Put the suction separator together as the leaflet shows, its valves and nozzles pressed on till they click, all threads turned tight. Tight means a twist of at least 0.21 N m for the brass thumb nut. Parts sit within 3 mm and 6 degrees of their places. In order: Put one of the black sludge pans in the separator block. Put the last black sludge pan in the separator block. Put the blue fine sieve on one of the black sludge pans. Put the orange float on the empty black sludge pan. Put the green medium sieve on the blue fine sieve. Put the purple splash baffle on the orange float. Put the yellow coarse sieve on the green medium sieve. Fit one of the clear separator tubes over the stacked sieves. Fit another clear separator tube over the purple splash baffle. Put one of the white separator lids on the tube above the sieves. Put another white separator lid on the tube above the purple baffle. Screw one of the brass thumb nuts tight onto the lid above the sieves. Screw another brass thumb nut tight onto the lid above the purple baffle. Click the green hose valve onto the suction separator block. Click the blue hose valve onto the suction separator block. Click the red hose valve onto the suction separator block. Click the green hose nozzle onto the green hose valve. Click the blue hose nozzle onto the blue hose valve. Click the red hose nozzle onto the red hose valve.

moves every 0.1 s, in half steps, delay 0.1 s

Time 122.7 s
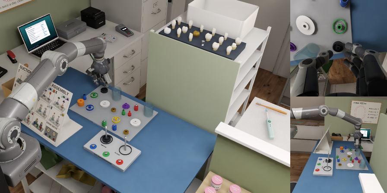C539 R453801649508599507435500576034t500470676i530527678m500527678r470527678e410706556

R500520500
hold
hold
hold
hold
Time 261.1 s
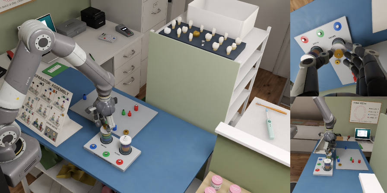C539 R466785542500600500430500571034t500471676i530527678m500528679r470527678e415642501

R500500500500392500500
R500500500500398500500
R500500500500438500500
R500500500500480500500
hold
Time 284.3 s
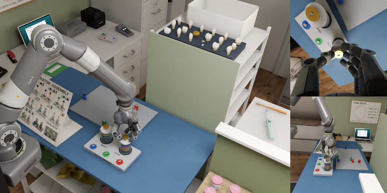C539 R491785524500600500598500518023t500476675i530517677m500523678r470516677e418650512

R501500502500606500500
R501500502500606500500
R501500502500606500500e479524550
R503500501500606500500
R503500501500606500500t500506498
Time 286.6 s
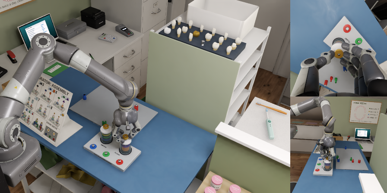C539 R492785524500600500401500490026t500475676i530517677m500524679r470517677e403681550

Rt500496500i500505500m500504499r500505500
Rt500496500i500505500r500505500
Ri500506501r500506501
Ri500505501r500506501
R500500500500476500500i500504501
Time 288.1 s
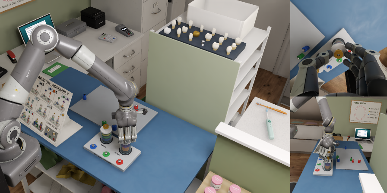C539 R491785524500600500539500408033t500471676i530527678m500527678r470527678e411658529

R500500500500396500500
R500500500500394500500
R500498500500394500500
R500498500500394500500
R499500498500396500500
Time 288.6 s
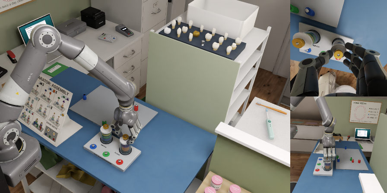C539 R492785524500600500597499475033t500471676i530527678m500527678r470527678e416652519

R499500498500396500500
R498500501501394502500
R500500500501394502500
R502500499500394500500
R500498500500396500500
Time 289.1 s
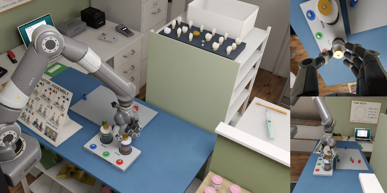C539 R492785524500600500565500576033t500471676i530527678m500527678r470527678e422648506

R498498501500396500500
R500500500500394500500e512496474
R500500500500394500500
R500500500500394500500
R500500500500394500500
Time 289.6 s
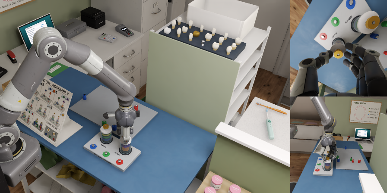C539 R491785524500600500479500598033t500471676i530527678m500527678r470527678e425647499

R500500500500394500500
R500500500500396500500
R500500500500396500500
R499500498500394500500
R500500500500418500500
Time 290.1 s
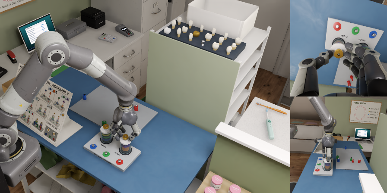C539 R491785524500600500403500524033t500471676i530527678m500527678r470527678e430647488

R500500500500462500500
hold
hold
Rt500504500i500497500m500496500r500497500
Ri500496500m500495500r500496500
Rt500504500m500495500
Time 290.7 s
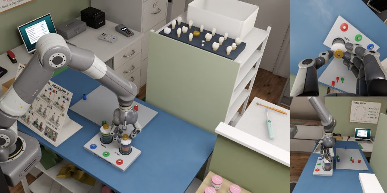C539 R491785524500600500400500507030t500472676i530526678m500526678r470526678e431647487

Rt500504500i500496500m500500499r500496500
Rt500501500i500501500m500499499r500501500
Rt500503499i500499500m500497499r500499500
Rt500506498i500498499m500494499r500499499
Rt500507497r500497499
R500500500500508500500t500508497i500497499m500493498r500497499
R500500500500546500500t500507498
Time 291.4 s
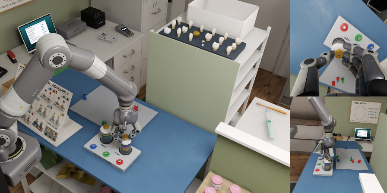C539 R492785524500600500400500510025t500476675i530521677m500524678r470521677e431647487

R498500501500584500500
R498498501500602500500
R498498501500606500500
R498500501500606500500r500499500e481500538
R498500501500606500500t500507498i500499500
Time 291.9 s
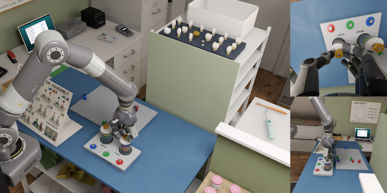C539 R492785524500600500448500585025t500476675i530520677m500524678r470520677e427647495

R498498501500606500500
R498500501500606500500
R499500503500606500500
R501498502500606500500
R501498502500606500500
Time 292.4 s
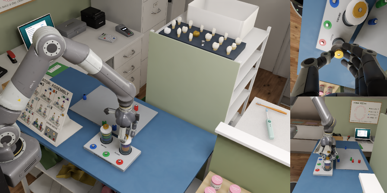C539 R491785524500600500546500589025t500476675i530519677m500524678r470520677e423647504

R501500502500606500500
R501500502500606500500
R501498502500606500500
R501498502500604500500
R501500502500606500500e479516546
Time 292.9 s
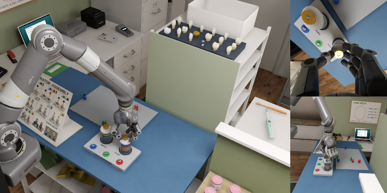C539 R491785524500600500600500508025t500476675i530519677m500524678r470520677e418650513

R503500501500606500500
R503498501499604498500
R502498499500606500500m500493499
R502500499500606500500
R502500499500606500500
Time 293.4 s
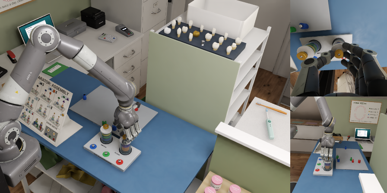C539 R491785524500600500559500419025t500476675i530519677m500524678r470520677e413656526

R502500499500606500500t500508497m500493498r500499500
R502500499500606500500i500499500
R500500500500606500500
R499500498500606500500t500508498
R499500498500606500500m500492498e481550549
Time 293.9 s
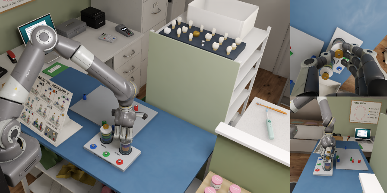C539 R491785524500600500462500407024t500476675i530518677m500524679r470519677e407665538

R499500498500604500500
R499500498500604500500
R499500498500606500500
R500500500500600500500
R498500501500560500500
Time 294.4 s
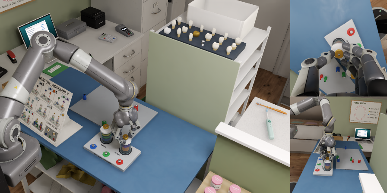C539 R492785524500600500404500473024t500476676i530518677m500524679r470519677e403677548

R499498498500520500500
hold
R498500501
Rt500506498m500493498
Rt500502499m500498499
Rt500499500i500501500m500501500r500501500
Rt500498500i500503500m500502500r500502500
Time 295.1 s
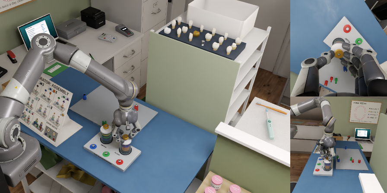C539 R492785524500600500400500490025t500476676i530518677m500524679r470519677e402682551

Rt500497500i500504500m500504500r500504500
Rt500496500i500505500m500504500r500505500
hold
Ri500503501m500501500r500503501
R502500499500492500500i500503501r500503501
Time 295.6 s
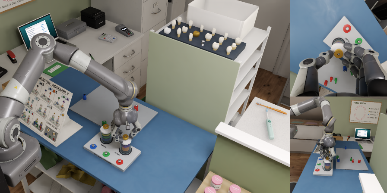C539 R491785524500600500400500490034t500471676i530523677m500529679r470524677e402681551

R500500500500454500500i500503501m500499500r500503501
R499500498501414502500i500503501
R501498497500398500500
R502498499500394500500m500499499
R498498501500394500500
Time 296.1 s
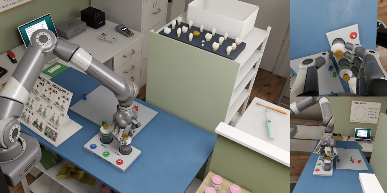C539 R492785524500600500426500432034t500471676i530527678m500528679r470527678e405673545

R498498501500394500500
R500498500500396500500
R502500499500394500500
R500500500500394500500
R500498500500394500500
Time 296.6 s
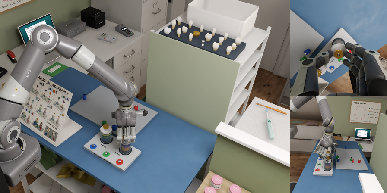C539 R491785524500600500529500404033t500471676i530527678m500527678r470527678e411658530

R500498500500394500500
R500500500500396500500
R500500500500396500500e516480462
R499498498500394500500
R498498501500394500500
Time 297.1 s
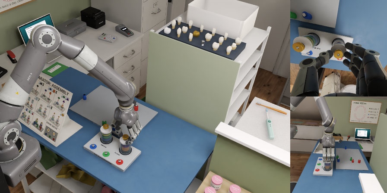C539 R491785524501600500597499475033t500471676i530527678m500527678r470527678e416652518

R500500500501394502500
R500500500501394502500
R500500500500396500500
R499500498500396500500
R500500500500394500500
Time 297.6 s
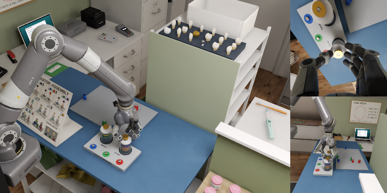C539 R491785524500600500572500569033t500471676i530527678m500527678r470527678e421648507

R502500499500394500500
R500500500500396500500
R500498500500396500500
R500498500500394500500e512498474
R500500500500394500500
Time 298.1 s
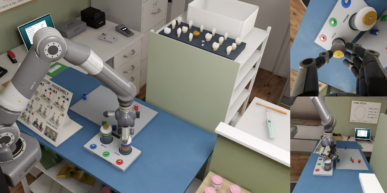C539 R492785524500600500479500598033t500471676i530527678m500527678r470527678e425647498

R498500501500394500500
R500500500500394500500
R499500498500394500500
R500500500500396500500
R500500500500404500500
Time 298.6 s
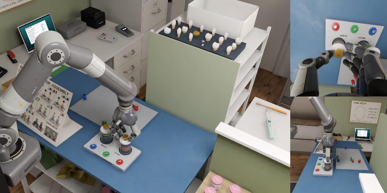C539 R491785524500600500406500534033t500471676i530527678m500527678r470527678e429647489

R500500500500440500500
R500500500500480500500
hold
hold
Rt500505500i500495500m500496500r500496500
R500500500500500500500
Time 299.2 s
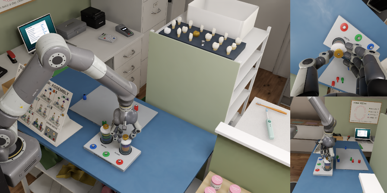C539 R491785524500600500400500508033t500471676i530527678m500527678r470527678e431647487

Rt500505500i500495500m500496500r500496500
Rt500501500i500499500m500501500r500501500
Rt500504499i500499500m500499500r500501500
Rt500507498i500498499m500497499r500499500
Rt500509497i500497499m500495499r500497499
Rt500508497
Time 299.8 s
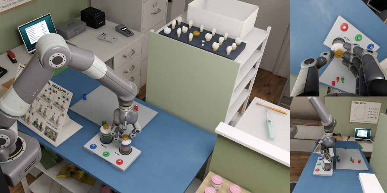C539 R492785524500600500400500507026t500476676i530521678m500525678r470523678e431647487

R497500499500524500500t500508497i500497499m500493498r500496499
R497500499500568500500
R497500499500598500500
R497500499500606500500
R497500502500608500500
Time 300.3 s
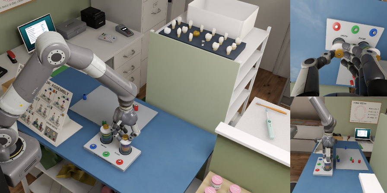C539 R492785524500600500424500565026t500476675i530518677m500525678r470519677e428647492

R497500502500608500500
R497500502500608500500e481502538
R498500504500608500500
R499500503500606500500
R499500503500606500500
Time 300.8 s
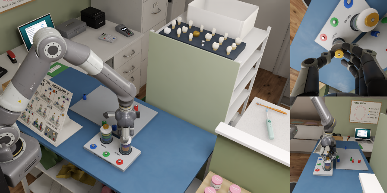C539 R491785523500600500516500599025t500476675i530518677m500525678r470519677e424647501

R499500503500608500500
R500500504500608500500
R500500504500606500500
R502500503500606500500
R502500503499608498500e479512546
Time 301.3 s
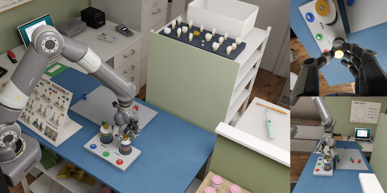C539 R491785524499600500592501539025t500476676i530518677m500525678r470519677e420649510

R502500503499608498500
R502500503500606500500
R503500501502606499500
R503500501499608498500
R503500501499608498500
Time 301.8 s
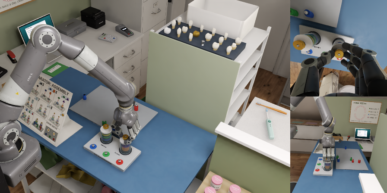C539 R491785524500600500581500442025t500476675i530518677m500525678r470519677e415654522

R503500501500608500500
R503500498500606500500e479534550
R503500498500606500500
R502500499499606498500
R502500499500606500500
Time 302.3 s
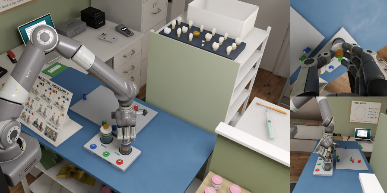C539 R491785524500600500493500400025t500476675i530518677m500525678r470519677e409662535

R501500497500606500500
R501500497500608500500
R501500497500608500500
R501500497500606500500
R499500498500604500500
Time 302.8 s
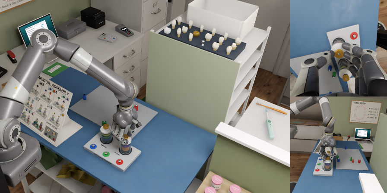C539 R492785524500600500411500454026t500476675i530518677m500525678r470519677e404675546

R499500498500582500500
R499500498500538500500
hold
R497500499500500500500
hold
hold
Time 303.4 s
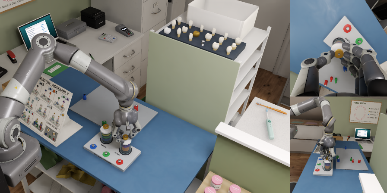C539 R492785524500600500400500490025t500476675i530518677m500525678r470519677e403681550

Rt500504499m500497499
Rt500501500m500499500
Rt500498500i500502500m500502500r500502500
Rt500497500i500503500m500503500r500503500
R499500498t500497500i500504500m500504500r500504500
Rm500502500
Ri500502500m500499500r500502500
Rt500499500i500504501r500503501
R500500500500476500500t500499500i500504501m500499500r500503501
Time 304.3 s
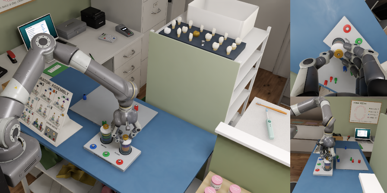C539 R491785524500600500401500490033t500472676i530522677m500528678r470523677e403681550

R500500500500432500500t500499500i500504501r500503501
R502500499500402500500t500499500r500503501
R500498500500392500500t500499500
R500498500500392500500i500501500
R500498500500392500500
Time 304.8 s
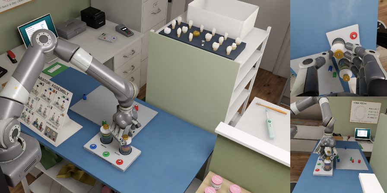C539 R491785524500600500435500424033t500471676i530526678m500527678r470527678e407668541

R500500500499392498500
R500500500499392498500
R498498501500392500500
R500498500500392500500
R500500500500392500500e519472458
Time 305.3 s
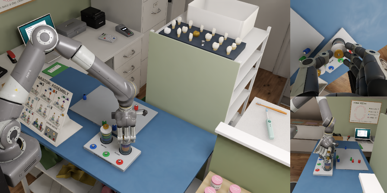C539 R491785524500600500532500405033t500471676i530527678m500527678r470527678e412657528

R499500498500392500500
R500500500500392500500
R500498500500394500500
R500498500500394500500
R499500498498392501500
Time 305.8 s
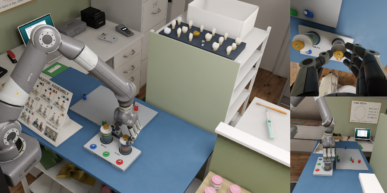C539 R492785524501600500595500470033t500471676i530527678m500527678r470527678e416652518

R500500500498392501500
R500498500500394500500
R500500500500394500500
R499500498501392502500
R500500500501392502500
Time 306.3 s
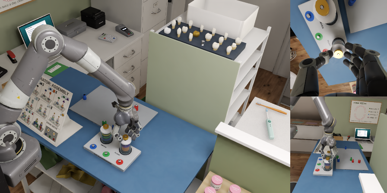C539 R491785524501600500575500566033t500471676i530527678m500527678r470527678e421648507

R500500500500392500500e513496471
R500500500500392500500
R500500500500392500500
R502498499500394500500
R500500500500394500500
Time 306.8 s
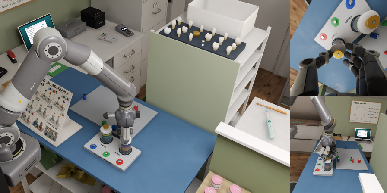C539 R492785524500600500470500595033t500471676i530527678m500527678r470527678e426647496

R498500501500392500500
R500500500500392500500
R500500500500418500500
R500500500500462500500
hold
